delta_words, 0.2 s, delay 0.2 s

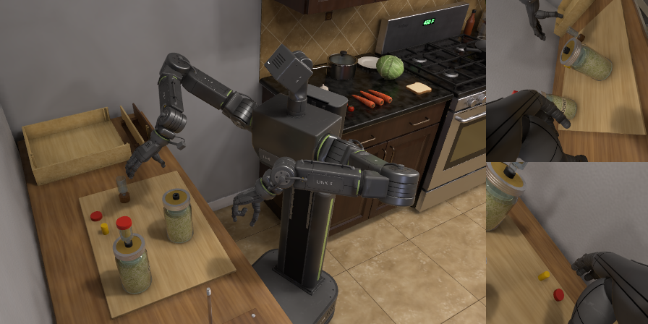R -315 875 1120, -13 99 9, -82 -5 -57, 81, tips 13 -19 99, 17 98 98, 4 99 100, -11 99 97, -23 94 81. L 8 860 875, -12 95 -30, 93 0 -36, 24, tips 13 -14 104, 13 -65 106, 6 -36 62, -8 -34 55, -18 -33 50. Camera 2004, 0 60 80, 100 -1 0

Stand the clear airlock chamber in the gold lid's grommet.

R left 60 down 19 away 48 tipaway 4 ccw 19 tipleft 4t501500500i500500500m500500500r500499501l499502498 L right 0 tipaway 0 close 1t500500500i500500500m500500500r500500499l500500500
